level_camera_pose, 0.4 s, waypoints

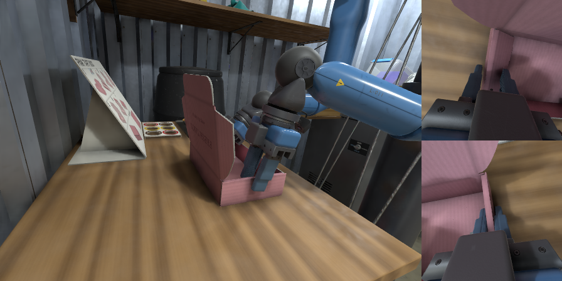R 15 225 559, -70 67 -24, -34 -2 94, 14. L 103 201 359, -22 98 -2, -35 -6 94, 35. Base. Camera 1068, 2 32 95, 100 -7 0
R504556390430567476466498594014 L526550340478598498465494594035 B500500500

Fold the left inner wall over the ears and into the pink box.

R503560390428565475466498594013 L524554338457589483464500593035
